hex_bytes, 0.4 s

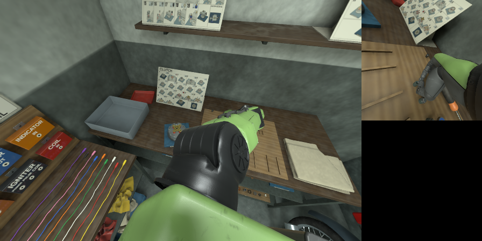R 342 735 560, 0 100 0, -48 0 88, 2, tips 18 34 106, 19 55 108, 7 45 63, -10 43 55. Base. Head -66 52. Camera 779, 0 79 61, 100 0 0

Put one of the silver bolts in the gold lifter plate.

9628F676F8138345B1FFF800800800800800800800800800800800800800800800800800
